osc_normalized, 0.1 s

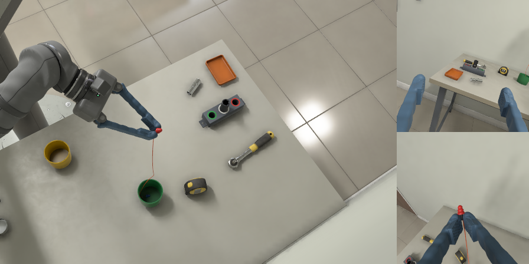R 683 -287 577, 88 -5 -47, -5 -100 -1, 3. L 423 422 150, 88 -47 -7, -46 -88 11, 124. Camera 807 -657 1495, -3 40 -92, 95 30 10

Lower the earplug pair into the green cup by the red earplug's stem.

[0.010, -0.061, -0.041, 0.027, 0.009, -0.001, 1.00, 0.000, 0.000, 0.000, 0.000, 0.000, 0.000, -1.00]
